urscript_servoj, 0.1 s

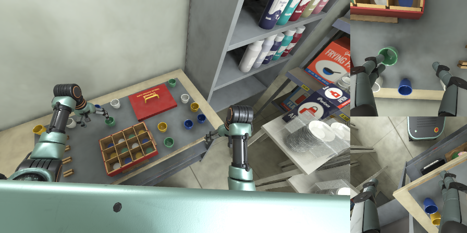R joints -1 -5 112 -6 -111 -92, 401 -215 972, 0 0 -100, 0 100 0, 126, tips 0 -75 146, 12 74 147, -12 74 147. L joints 16 32 80 31 -97 -65, 488 451 963, 0 0 -100, -50 87 0, 102, tips 0 60 145, 12 -59 147, -12 -59 146. Torso joints 892. Base. Camera 121 5 1639, 52 2 -85, 4 -100 0
servoj([-0.0178, -0.0917, 1.9551, -0.0971, -1.9354, -1.6071]) # right
rq_move(0) # right
set_thumb([0.000, -0.075, 0.146]) # right
set_index([0.012, 0.074, 0.147]) # right
set_middle([-0.012, 0.074, 0.147]) # right
servoj([0.2720, 0.5503, 1.3928, 0.5346, -1.6874, -1.1384]) # left
rq_move(49) # left
set_thumb([0.000, 0.060, 0.145]) # left
set_index([0.012, -0.059, 0.147]) # left
set_middle([-0.012, -0.059, 0.146]) # left
set_torso([0.892])
set_base([0.000, 0.000, 0.0000])

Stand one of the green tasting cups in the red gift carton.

servoj([0.2711, 0.5436, 1.3804, 0.5247, -1.6738, -1.1437]) # left
rq_move(48) # left
set_thumb([0.000, 0.061, 0.145]) # left
set_index([0.012, -0.059, 0.146]) # left
set_base([0.000, 0.000, -0.0001])
